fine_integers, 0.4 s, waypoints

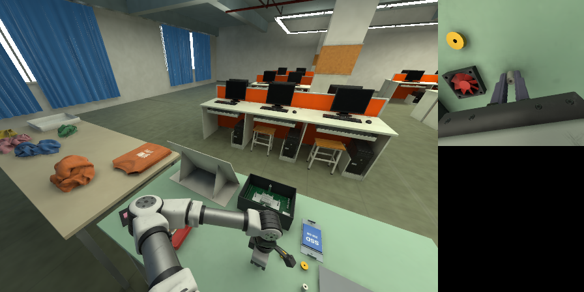R 536 -91 20, 0 1 -100, -95 33 0, 14. Base. Camera 259 15 670, 85 14 -51, 16 -99 0
53639,-9072,2017,-18237,25556,84,1408,0,0,0

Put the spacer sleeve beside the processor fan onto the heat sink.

53799,-9103,3786,-18237,25556,84,939,-8,1,-1
